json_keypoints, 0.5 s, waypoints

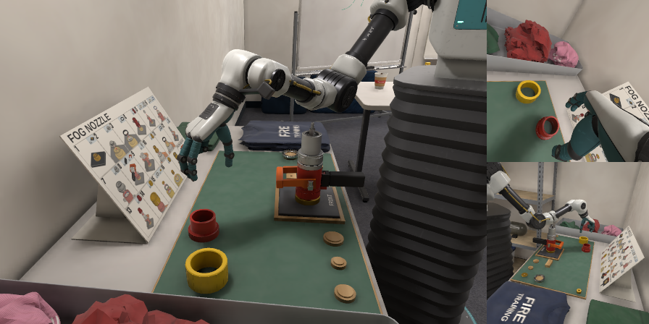R 599 -379 182, -1 0 -100, 96 -28 -1, 77, tips 15 1 124, 24 93 125, 7 93 125, -10 40 66, -22 39 59. Base. Camera 1064 76 490, -72 -56 -42, -61 79 -2
{"arm": {"points": [600.7, -379.0, 301.9, 552.6, -365.3, 182.5, 645.7, -392.8, 181.3], "thumb": [15.1, 0.7, 124.2], "index": [24.0, 92.5, 125.3], "middle": [6.6, 92.9, 125.4], "ring": [-10.1, 40.3, 65.9], "little": [-21.8, 39.4, 59.3]}, "base": [0.0, 0.0, 0.000]}

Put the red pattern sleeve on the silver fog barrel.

{"arm": {"points": [623.1, -396.1, 204.4, 574.5, -396.3, 84.4, 671.7, -396.0, 84.4], "index": [23.9, 92.7, 125.2], "middle": [6.6, 93.1, 125.4], "ring": [-10.1, 40.2, 65.6], "little": [-21.6, 39.5, 59.3]}, "base": [0.0, 0.1, 0.000]}
